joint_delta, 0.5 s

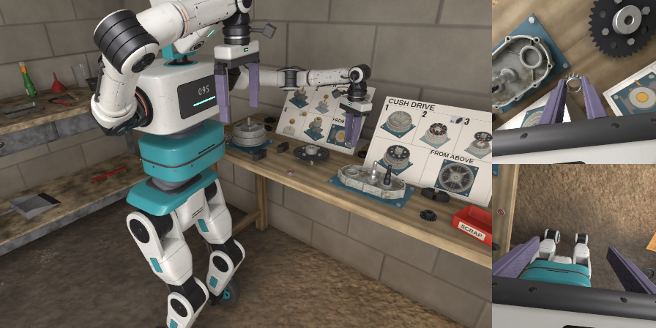R joints 130 21 -85 104 -49 98 -92, 302 -38 1190, 0 0 -100, 0 -100 0, 128. L joints 57 66 -46 84 -104 102 -114, 466 477 936, 0 -1 -100, -81 59 0, 29. Torso joints 374. Base. Camera 771 -714 1460, -50 73 -47, 84 54 -3

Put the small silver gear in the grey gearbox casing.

R499501500501500499500500 L665299414332434548571490 B500500500
